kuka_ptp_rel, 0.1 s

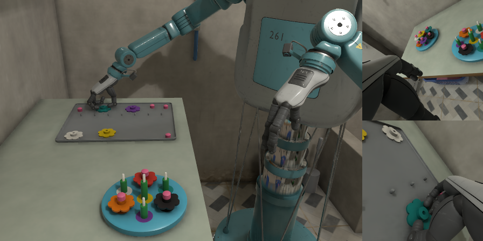R joints -23 58 12 79 62 -29 4, 339 -618 784, 1 0 -100, 94 -33 1, 18, tips 17 24 106, 17 70 107, 7 43 75. L joints 37 29 -47 139 17 -113 58, 388 132 991, 0 0 -100, -100 0 0, 96, tips 15 12 123, 21 -106 124, 4 -106 125. Torso joints 352. Base. Camera 931 357 1290, -65 -61 -44, -69 72 2

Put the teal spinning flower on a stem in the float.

R: GRIP(12.6)
R: SET_thumb({thumb_x 0.0, thumb_y 3.0, thumb_z 0.0})
R: SET_index({index_x 0.0, index_y -2.0, index_z 0.0})
